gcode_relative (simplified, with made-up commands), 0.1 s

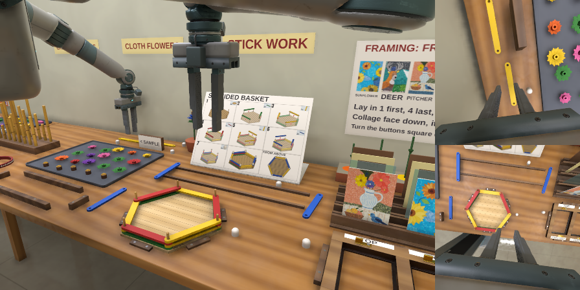R 405 -197 281, 0 0 -100, 39 -92 0, 36. L 567 656 51, 0 0 -100, -92 -39 0, 36. Base. Camera 50 -682 440, 59 74 -32, 78 -62 -1

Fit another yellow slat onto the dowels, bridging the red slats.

T2 G91 G1 X-0.3 Y0.5 Z-1.1
